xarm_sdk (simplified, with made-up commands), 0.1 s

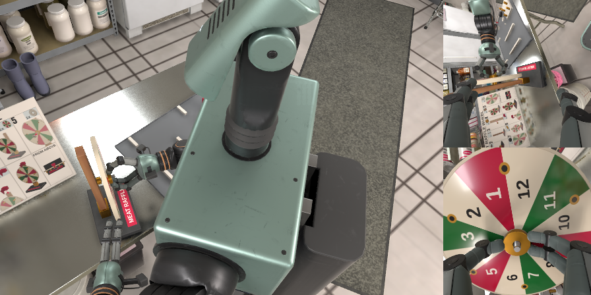R 419 -141 212, 79 61 -1, -5 5 -100, 32, tips 0 -26 130, 12 22 131, -12 23 131. L 298 58 247, 28 -77 -57, -19 54 -82, 126, tips 0 75 145, 12 -74 147, -12 -74 147. Base. Camera 40 304 1127, 8 -58 -81, -97 -25 8
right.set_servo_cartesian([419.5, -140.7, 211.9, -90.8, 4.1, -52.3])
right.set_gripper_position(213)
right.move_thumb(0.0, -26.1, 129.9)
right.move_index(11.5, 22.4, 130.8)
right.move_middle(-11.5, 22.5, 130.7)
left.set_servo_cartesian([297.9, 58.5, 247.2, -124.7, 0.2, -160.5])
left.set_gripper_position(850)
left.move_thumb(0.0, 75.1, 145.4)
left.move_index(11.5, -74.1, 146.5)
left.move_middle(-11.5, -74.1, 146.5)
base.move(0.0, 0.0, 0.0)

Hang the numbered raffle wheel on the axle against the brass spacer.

right.set_servo_cartesian([423.9, -136.3, 213.2, -90.7, 4.1, -52.3])
right.set_gripper_position(115)
right.move_thumb(0.0, -13.8, 125.4)
right.move_index(11.5, 9.7, 124.1)
right.move_middle(-11.5, 9.8, 124.0)
left.set_servo_cartesian([297.4, 58.3, 247.4, -124.7, 0.2, -160.5])
